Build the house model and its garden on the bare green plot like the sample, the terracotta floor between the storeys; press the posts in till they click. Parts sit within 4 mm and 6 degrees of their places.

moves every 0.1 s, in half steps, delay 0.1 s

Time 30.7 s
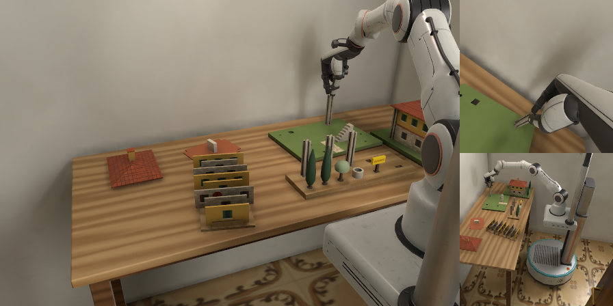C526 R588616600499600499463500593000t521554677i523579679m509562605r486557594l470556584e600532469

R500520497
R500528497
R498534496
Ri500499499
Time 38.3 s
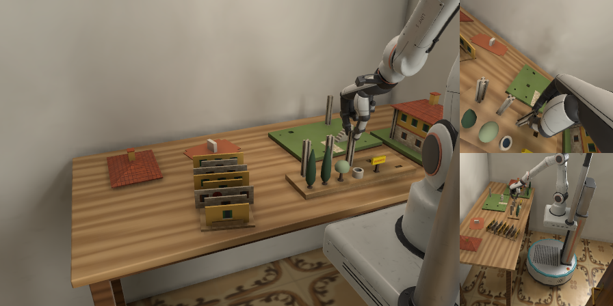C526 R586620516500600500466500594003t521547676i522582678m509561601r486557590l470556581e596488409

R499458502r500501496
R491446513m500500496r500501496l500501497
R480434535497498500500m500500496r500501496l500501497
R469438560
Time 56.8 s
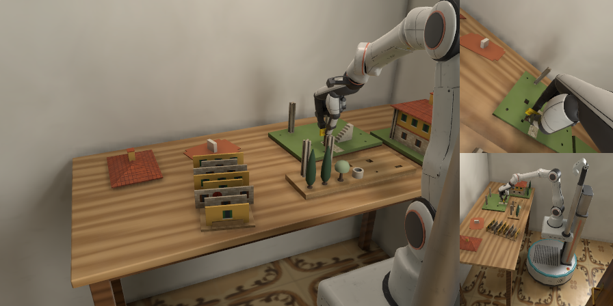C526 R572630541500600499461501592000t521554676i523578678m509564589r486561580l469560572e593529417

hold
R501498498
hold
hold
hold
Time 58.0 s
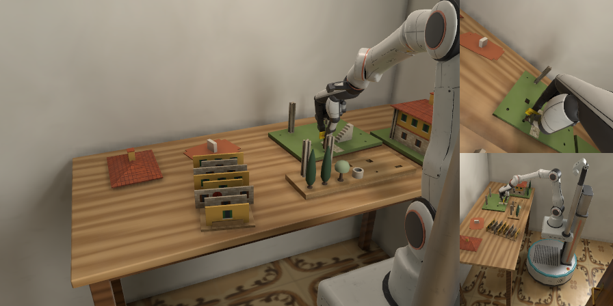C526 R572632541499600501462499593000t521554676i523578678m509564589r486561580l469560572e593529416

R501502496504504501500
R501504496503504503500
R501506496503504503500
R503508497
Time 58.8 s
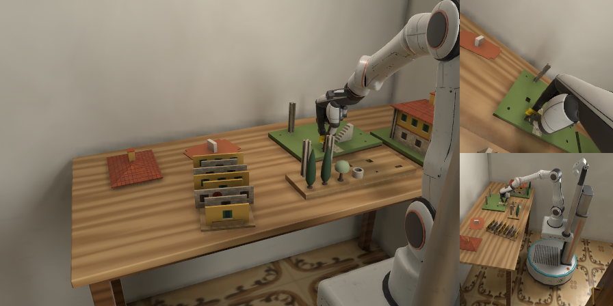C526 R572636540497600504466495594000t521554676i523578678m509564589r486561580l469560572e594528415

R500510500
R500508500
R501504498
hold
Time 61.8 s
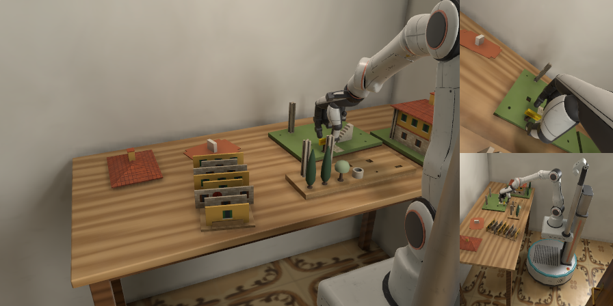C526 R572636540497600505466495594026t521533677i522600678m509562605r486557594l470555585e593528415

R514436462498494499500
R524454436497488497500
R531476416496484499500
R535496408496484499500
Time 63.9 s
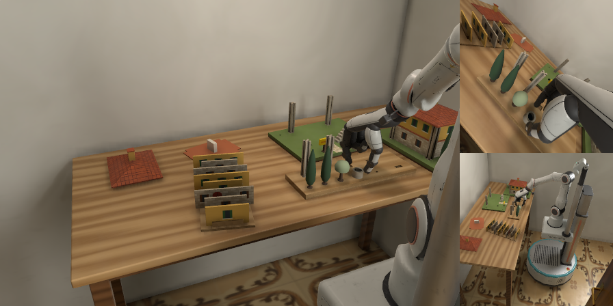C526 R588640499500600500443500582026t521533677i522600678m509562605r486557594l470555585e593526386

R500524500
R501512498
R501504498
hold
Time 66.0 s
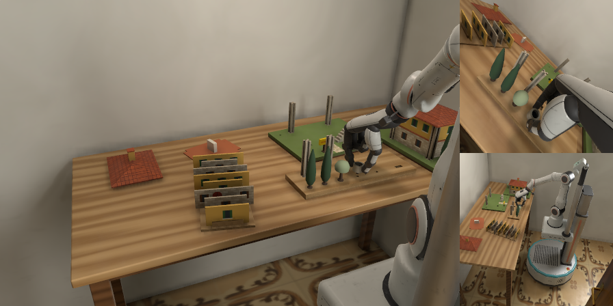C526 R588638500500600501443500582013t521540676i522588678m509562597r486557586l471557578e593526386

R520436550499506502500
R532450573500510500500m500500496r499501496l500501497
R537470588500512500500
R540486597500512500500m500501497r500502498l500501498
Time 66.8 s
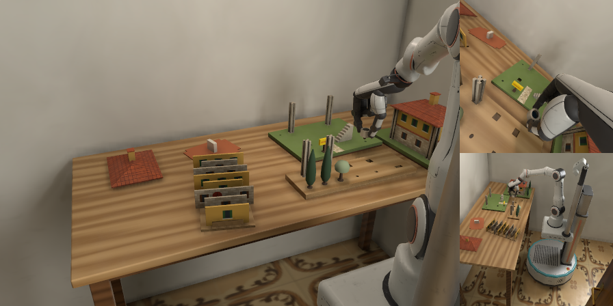C526 R602626533499600499455501589014t521540676i522588678m509564589r486560580l469559572e598527409

R539504595504512498500
R539518590504512498500
R532532579504512498500
R522546554
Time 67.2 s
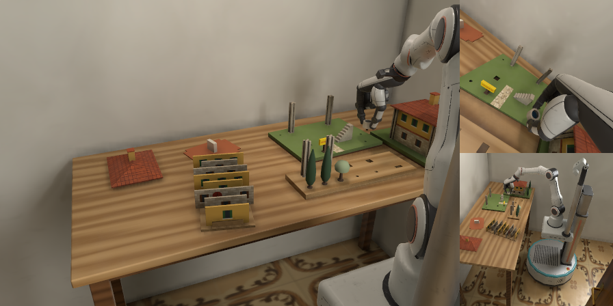C526 R611628554499600499463501593015t521540676i522588678m509564589r485561580l469560572e603533427

R510550525504504498500
R505542507
R500528500
R500512497503500500500
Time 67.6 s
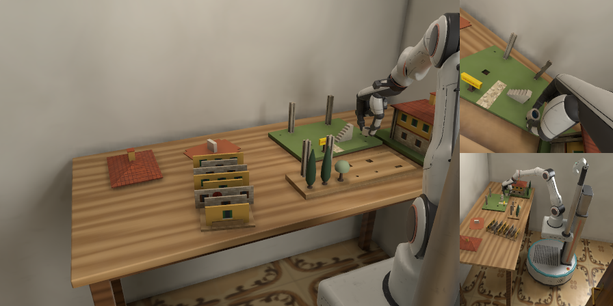C526 R613638559500600499466500594015t521540676i522588678m509564589r485561580l469560572e606538436

hold
R500498497
hold
hold
hold
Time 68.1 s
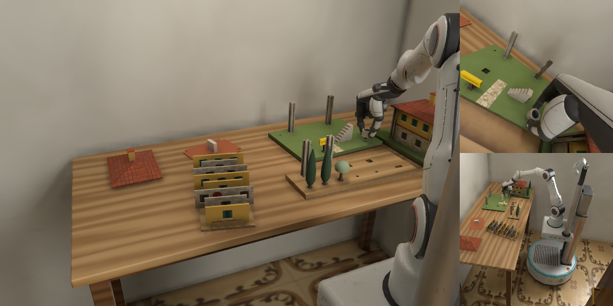C526 R613639559500600500465500594015t521540676i522588678m509564589r485561580l469560572e606538436

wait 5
R498502499498500499500
R500506500497502497500
R500508500
R500506500498500499500
R498506499
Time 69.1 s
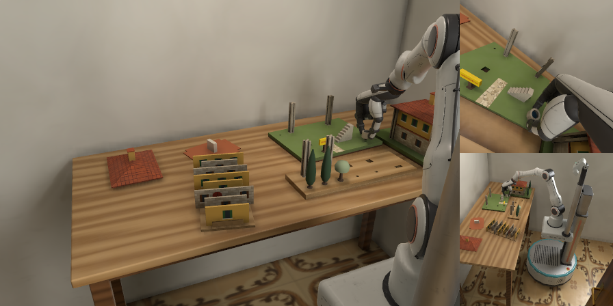C526 R613641560501600499466501594015t521540676i522588678m509564589r485561580l469560572e606538437

R498506499
R500506497
R500504497
hold
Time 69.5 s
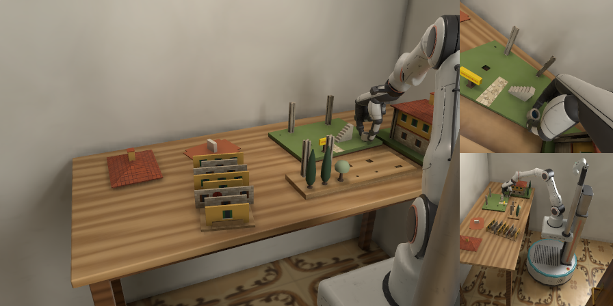C526 R613643560501600498466502594015t521540676i522588678m509564589r485561580l469560572e606539438

hold
hold
R500502500
R500506500
R500508497
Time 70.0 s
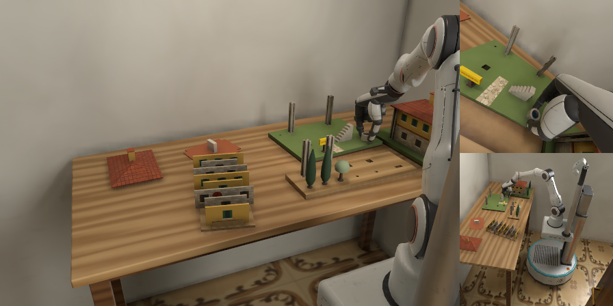C526 R613643560501600498466502594015t521540676i522588678m509564589r485561580l469560572e606539438

R500506497
hold
hold
hold
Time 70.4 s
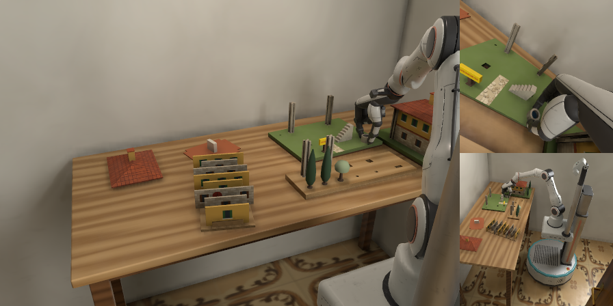C526 R613645560501600498466502594015t521540677i522588678m509564589r485561580l469560572e606539439

hold
hold
R500500497
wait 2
Rt501505499i501496499
Rt500499500i500499500
Ri500501500
Rt500499500i500502500
R500500497t500498500i499503500
Rt500497500i499503500
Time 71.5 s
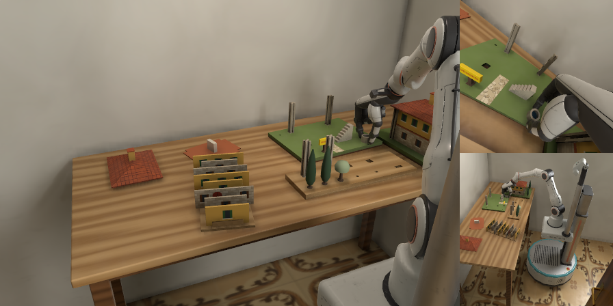C526 R613645560501600498466502594017t521538677i522589678m509564589r485561580l469560572e606539439

Rt500493500i499512500m500497504r500497504l501497503
Rt500496500i500513500m500499505r501495505l500498504
Ri500513500m499498511r500498508l501497508
Rt500501500i500508500r500499505l501499505
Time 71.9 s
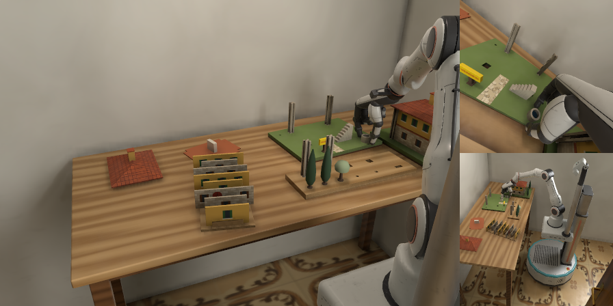C526 R613645559501600498466502594027t521532677i521599678m509563593r486557584l469558576e606539438

Rm500500509r500500504
Rm500499505r500500503l500500502
Ri500500501m500500503r500500503l500500502
Ri500499501m500500502r500500503l500500502
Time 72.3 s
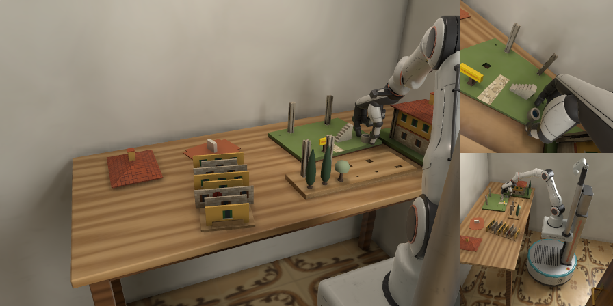C526 R613645559501600498466502594028t521533677i521604678m509561604r486557590l469556581e606539438

R500488497i500498501r500500503l501500502
R500472497i500497500r500500503l501500502
R497446495i500496500
R491426489l500499501
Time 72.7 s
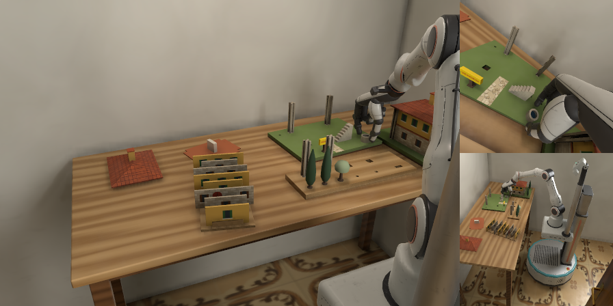C526 R613641559501600498466502594027t521533677i522602678m509561605r486557593l470556583e606539438

R479416476l500499501
R462418459
R449426442
R442440433
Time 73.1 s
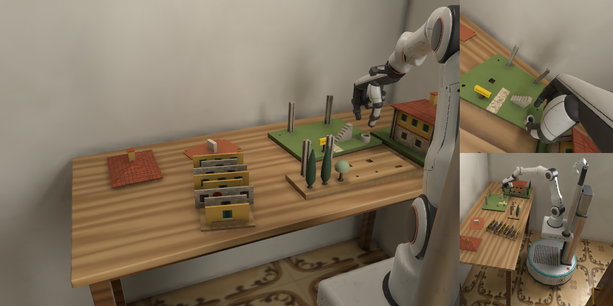C526 R607624553501600499466501594026t521533677i522600679m509561605r486557594l469555584e602533428

R436454428
R433462425499498502500
R430466422
R430466422499500502500
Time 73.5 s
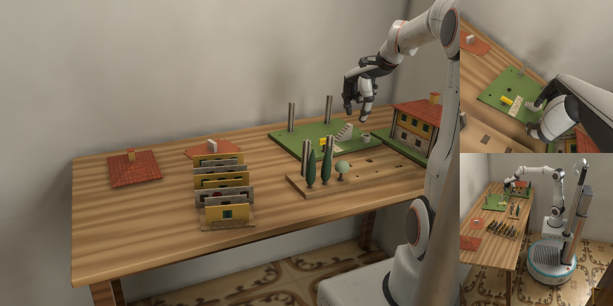C526 R593614537501600500466501594026t521533677i522600679m509561605r486557594l469555584e597527410

R431468424499500502500
R431468421
R432476422
R434488426499498502500
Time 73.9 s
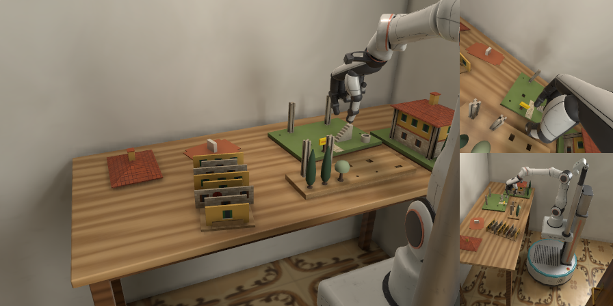C526 R578607521501600501466500594026t521533677i522600679m509561605r486557594l469555584e594525391

R446506440
R465526461
R480532480497500503500
R492526491
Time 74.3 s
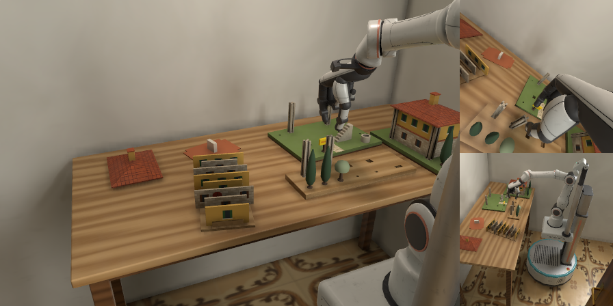C526 R567610510501600501466500594026t521533677i522600679m509561605r486557594l469555584e595526379

R500516497
R501510498
R501506498
hold
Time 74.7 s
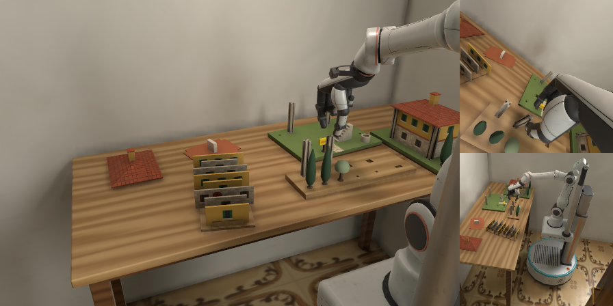C526 R567613509500600500466500594026t521533677i522600679m509561605r486557594l469555584e596526379

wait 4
R502498501
hold
hold
R500500500
hold
R500502500t500503500i500496500
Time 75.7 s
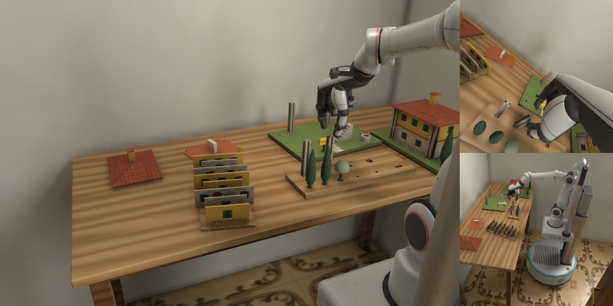C526 R567613509500600500466500594026t521533677i522600679m509561605r486557594l469555584e595526380

R503510500t500503499i500495499r500500499
R503522500t500507499i500491498m500500497r500501497l501501497
R501528498t500501500i500498500m500500501r500501500l501500500
R500526500t500503500i500496500m500501500r500500499l501500500
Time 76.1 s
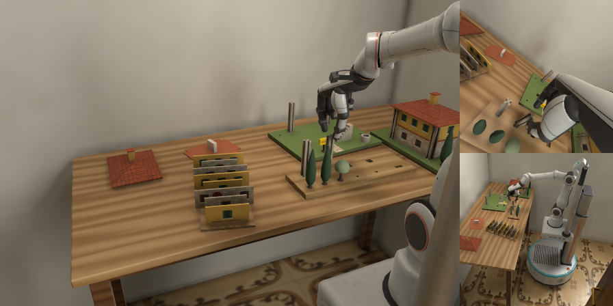C526 R567617509500600500466500594018t521538676i522594677m509561603r486557592l470556583e595526380

R500520500t500498501i499503501m500501502r500500502l500499502
R501516498l500500501
hold
hold
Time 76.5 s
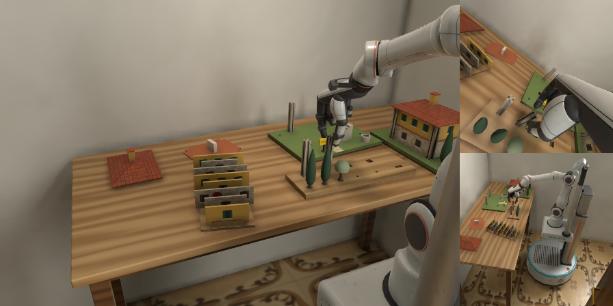C526 R567621509500600500466500594021t521537677i521596678m509562605r486557594l470555585e595526382

hold
R500500500t500507500i500494500
hold
Rt500506500i500493500
Rt500505500i501493500
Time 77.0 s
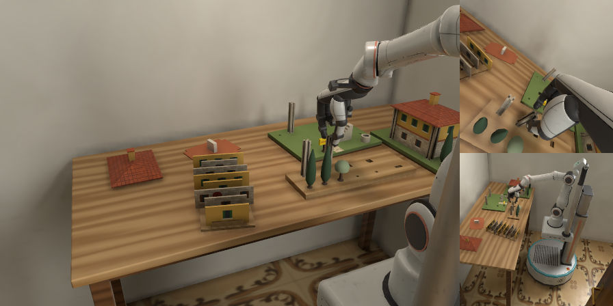C526 R567621509500600500466500594014t521541677i521592679m509562605r486557594l470556585e595526382

Rt500505500i501493500
Rt500505500i501493500
Rt500505500i501493500
Rt500502499i500497499
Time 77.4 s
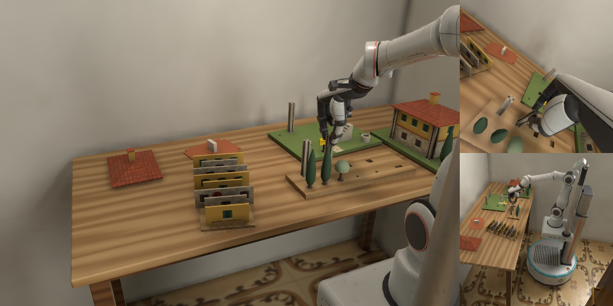C526 R567621509500600500466500594005t521547677i522584679m509562605r486557594l470556585e595526382

Rt500506498i500494498m500500498r500500498l500500498
Rt501509497i501492497m500499495r500500496l501500496
R501492498r500500496
R500480500t501509498i502491498m500500495r500500496l501501496
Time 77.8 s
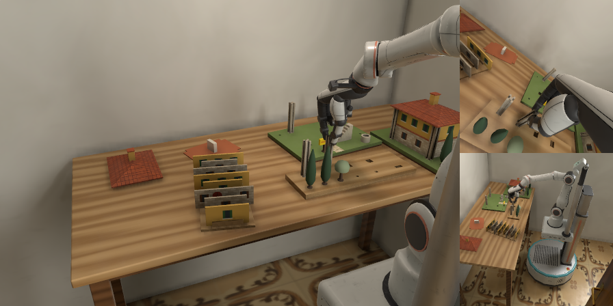C526 R567621509500600500466500594003t521548677i522583679m509562603r486557592l470556583e595526382

R502464501m500500495r500500496l501501496
R503452503r500500496
R510440516500498500500i501491497m500500496r500501496l500501497
R520428541m500500496r500501496l500501497
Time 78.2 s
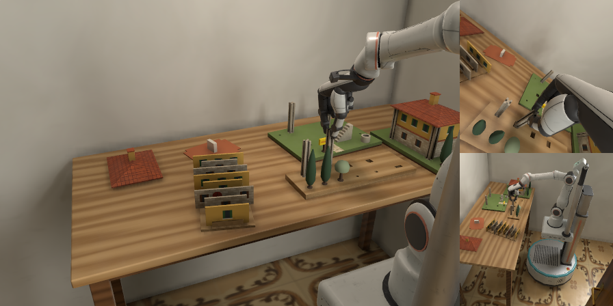C526 R567614510500600500466500594003t522548677i523582679m509562597r486557587l471557578e595526380

R533434563
R544452581500498500500i501492497m500500496r499501496l500501497
R549468593500496500500
R550476597m500501497r499501497l500501498
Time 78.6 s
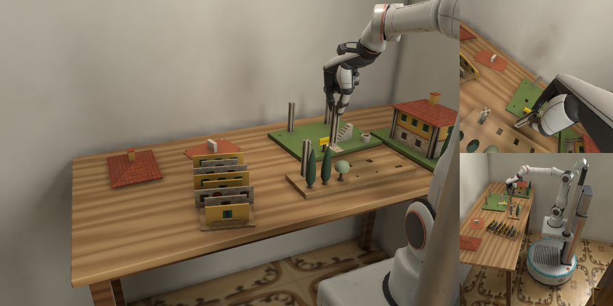C526 R574601522500600500464500593003t521548677i523582679m509562593r486558583l470558575e594525390

R550482597500498500500
R552482596503498500500m500502498r500502499l500501499
R552482596503498500500
R550480594503498500500
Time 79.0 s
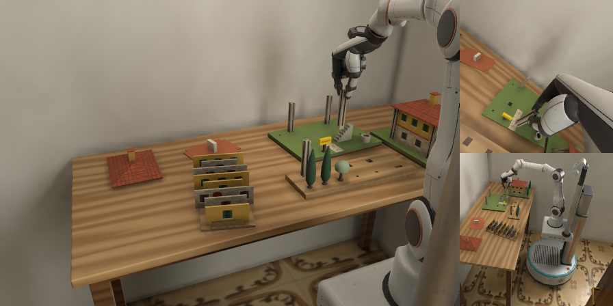C526 R585596544500600499462501592004t521548677i523582678m510564590r486559580l469559573e596528413

R550488594503498500500
R550498594503498500500
R541526578503498500500
R528562553
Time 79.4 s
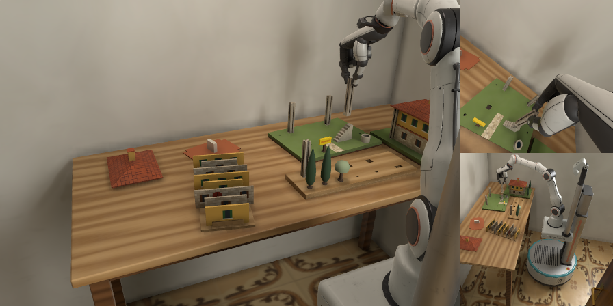C526 R596594565500600499460501592004t521548677i523582678m510565589r486560580l469560572e600537435

R513580527
R505576510
R500558500
R498538496503500500500
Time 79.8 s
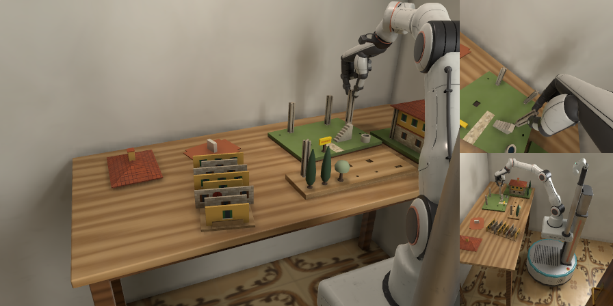C526 R600609574500600499459501591004t521548677i523582678m510565589r486560580l469560572e603542443

R498520496
hold
hold
hold
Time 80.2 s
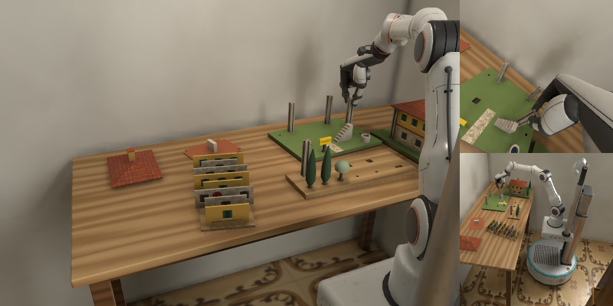C526 R600615573500600500459500591004t521548677i523582678m510565589r486560580l469560572e603542443

hold
hold
R497496497
hold
hold
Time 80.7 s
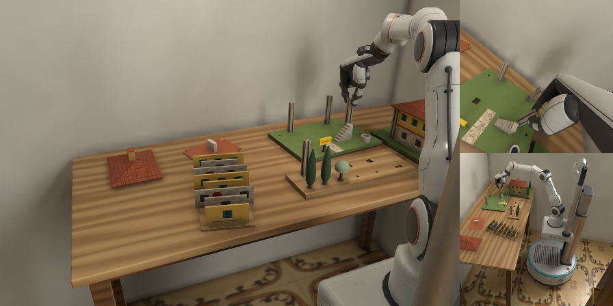C526 R600615573500600500459500591004t521548677i523582678m510565589r486560580l469560572e602542443

hold
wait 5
R501504496
R504510495
R504510495501500498500
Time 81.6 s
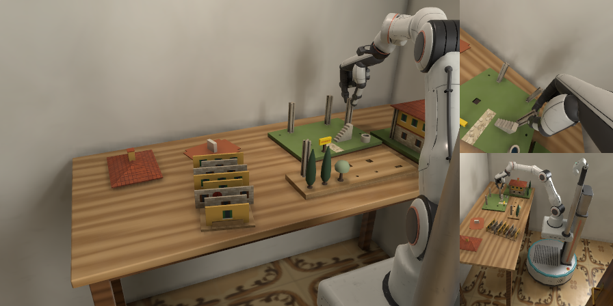C526 R600615573500600500459500591004t521548677i523582678m510565589r486560580l469560572e602542443

R501508496
R498508496
R498506499
R500508500
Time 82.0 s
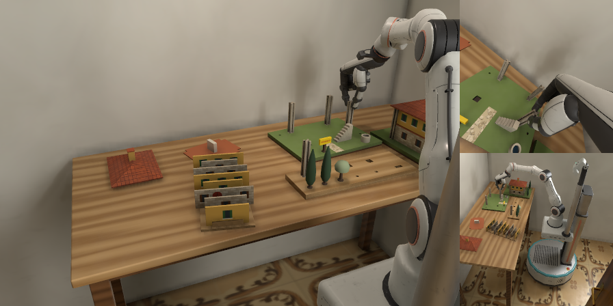C526 R600618573500600501459500591004t521548677i523582678m510565589r486560580l469560572e602541442

R501508498
R500510497
R500508497
R500506497
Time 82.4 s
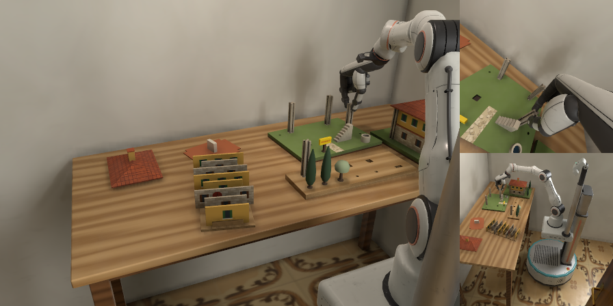C526 R600620573500600501459500591004t521548677i523582678m510565589r486560580l469560572e602542443

hold
hold
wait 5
Rt501505499i500496499
Rt500501500i500499500
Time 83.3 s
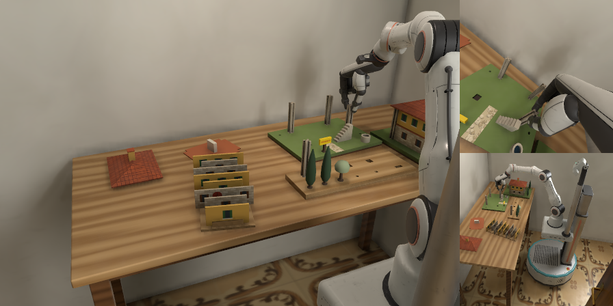C526 R600621573500600501459500591004t521548677i523582678m510565589r486560580l469560572e603542443

Rt500499500i500501500
Rt500498500i500501500
Rt500498500i500502500
Rt500497500i500503500
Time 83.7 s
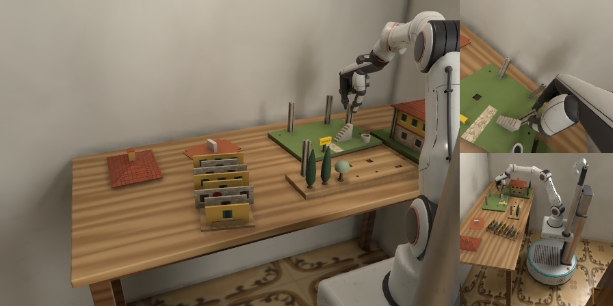C526 R600621573500600500459500591007t521546677i523584679m510565589r486560580l469560572e603542443

Rt500496500i499505500m500500503r500498503l500499502
Rt500498500m500498509r500498509l501497507
Rm499499506r500498508l500498505
Rt500501499m499498509l501498507
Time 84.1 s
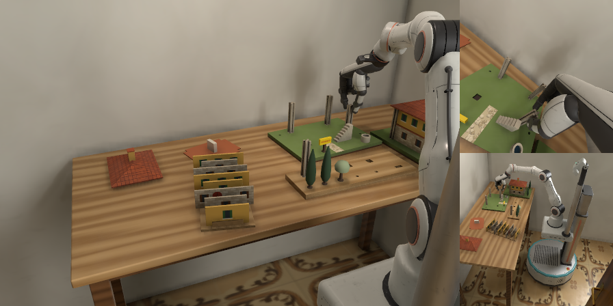C526 R600621573500600501459500591012t521543677i522589679m510563595r486558586l469557577e603542443

Rm499501505r500500503l501499506
Rm500502505r500500503
Rm500500503r500500503
Rm500500503r500500503l500500501
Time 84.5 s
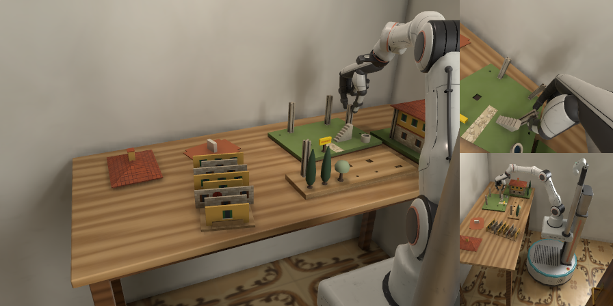C526 R600621573500600501459500591012t521544676i522589679m509564601r486558591l470556583e603542443

R500490497
R500474497m500499502r500500502
R500464497m500499502
R500468497
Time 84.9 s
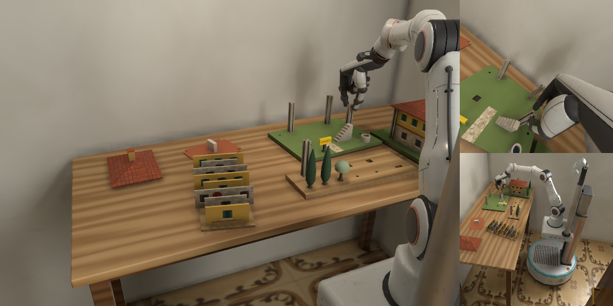C526 R600618573500600501459499591011t521544676i522589679m509562604r486558593l469556584e602542443

R498478499
R498486499
R501492498
hold
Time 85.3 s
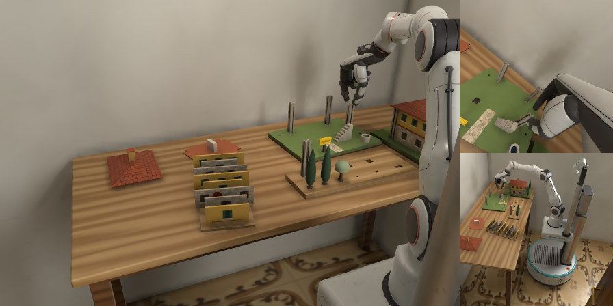C526 R600614573500600501459500591011t521543676i522589679m509562605r486557594l469556584e602541442

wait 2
Rt500504500i501493499
hold
Ri500494500
Rt500503500i500496500
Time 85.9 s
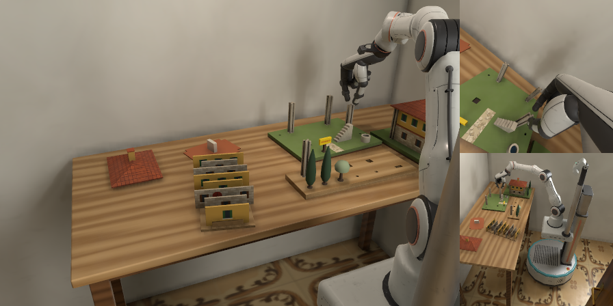C526 R600614573500600501459500591005t521546676i523584678m509562605r486557594l469556584e602541442

Rt500503500i500496500
Rt500503500
Rt500504500
hold
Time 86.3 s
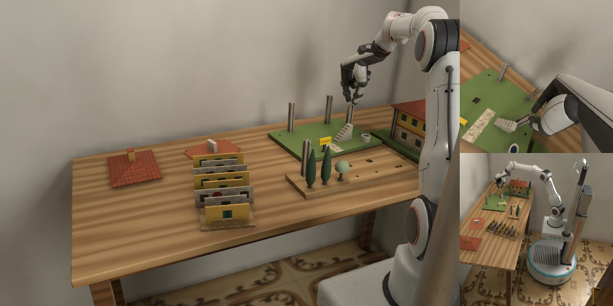C526 R600614573500600501459500591000t521550676i523579678m509562605r486557594l469556584e602541442

Rt500501500
Rt500504498i501494498m500500499r500500499
Rt500500501i500500501m500500501r500499500
Rt500503499i500497499m500499500
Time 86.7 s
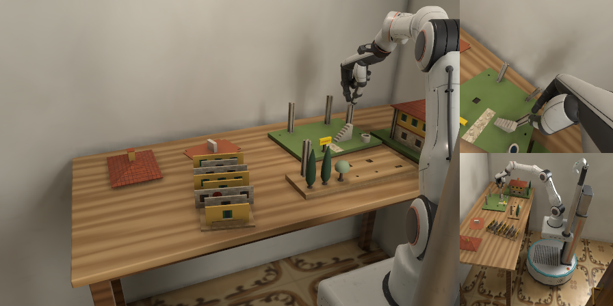C526 R600614573500600501459500591000t522553676i523578678m509562605r486557594l469556584e602541442

R498498499t501510497i502490496m500500497r500500497l501500498
R498502499499500502500t500501500i500502500m499500500r499500500l501500501
R500508500m500500501r500500501
R500512500r500500502
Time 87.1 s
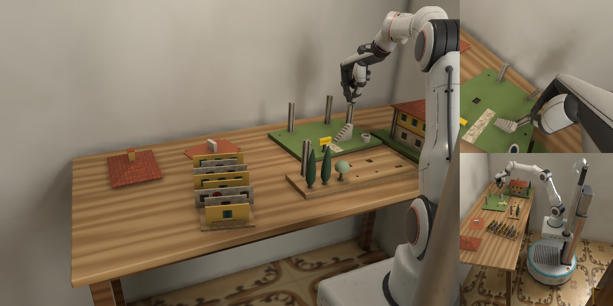C526 R600614573500600500459500591000t522556675i524574677m509562603r486557592l470556583e602542443

R500514497
R500516497
R500520497t500499501
R500528497
